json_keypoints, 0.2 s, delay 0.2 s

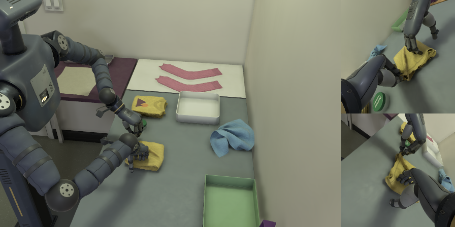R 434 4 27, -1 -7 -100, 10 99 -7, 60, tips 15 9 125, 21 84 126, 4 84 125, -13 85 122, -27 87 109. L 407 152 48, 16 -5 -99, -95 28 -16, 0, tips 14 -38 125, 20 -50 125, 5 -48 126, -13 -47 122, -28 -48 110. Base. Camera 688 -962 1042, -8 79 -60, 99 11 1
{"right": {"points": [435.5, 12.1, 146.7, 430.3, -35.8, 29.7, 438.7, 43.8, 24.3], "thumb": [14.8, 9.1, 124.5], "index": [21.1, 84.3, 125.6], "middle": [3.7, 84.3, 125.1], "ring": [-12.6, 84.9, 121.5], "little": [-27.4, 87.1, 109.1]}, "left": {"points": [388.3, 158.0, 166.7, 397.7, 155.3, 46.7, 416.6, 149.7, 50.0], "thumb": [14.5, -38.1, 125.1], "index": [19.7, -49.6, 125.3], "middle": [5.0, -48.3, 126.0], "ring": [-13.0, -47.4, 121.9], "little": [-28.0, -48.4, 109.5]}, "base": [0.0, 0.0, 0.000]}

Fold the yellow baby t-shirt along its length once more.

{"right": {"points": [435.8, 12.4, 145.9, 430.4, -35.9, 29.0, 438.9, 44.0, 23.4], "index": [21.2, 84.6, 125.6], "middle": [3.7, 84.3, 126.1], "ring": [-12.6, 85.0, 121.6], "little": [-27.0, 86.7, 109.0]}, "left": {"points": [390.1, 167.4, 183.6, 407.1, 159.2, 64.6, 425.2, 151.6, 69.5], "thumb": [17.0, -61.4, 115.5], "index": [19.4, -35.8, 119.5], "middle": [4.6, -41.6, 122.3]}, "base": [0.2, 0.0, 0.000]}
